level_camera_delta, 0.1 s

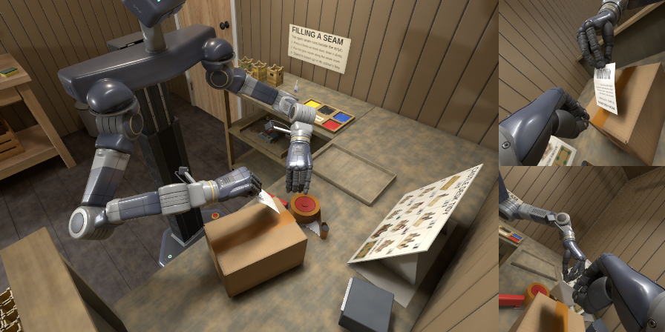R -1 583 541, 59 76 27, 69 -65 33, 0, tips 16 28 123, 21 41 122, 4 40 121, -10 41 57, -22 41 52. L 106 637 590, -7 93 -37, 16 37 91, 0, tips 15 -41 124, 22 -51 126, 4 -49 125, -13 -51 122, -28 -90 109. Base. Camera 862, -2 67 74, 100 3 0

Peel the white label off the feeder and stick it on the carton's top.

R499501500500499500500t500504499i499497499m500499499r500501500l500500500 L499501500500500500501t501497499i499503499m500500500r500499500l501500500 B500500500
